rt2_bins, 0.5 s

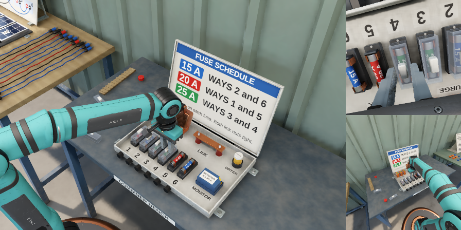R 429 -283 60, 0 0 -100, 34 94 0, 24. Camera -330 -598 1032, 67 26 -70, 35 -94 -1

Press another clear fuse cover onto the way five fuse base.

0 157 190 142 129 128 182 200
